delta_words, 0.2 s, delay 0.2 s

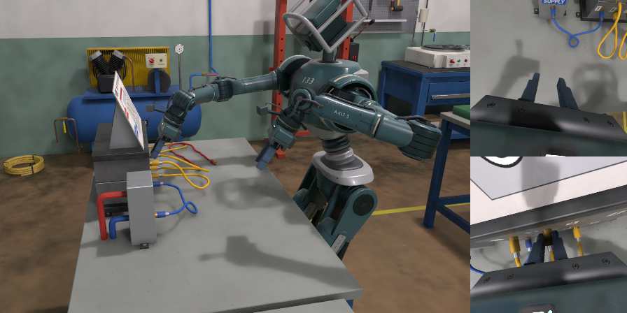R -272 525 1378, -50 86 -12, -22 0 98, 16. L 75 447 1114, -51 86 1, 2 0 100, 36. Base. Camera 1517, 0 36 93, 100 -1 0

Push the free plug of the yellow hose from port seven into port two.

R right 4 away 1 tipaway 0 close 8 L right 0
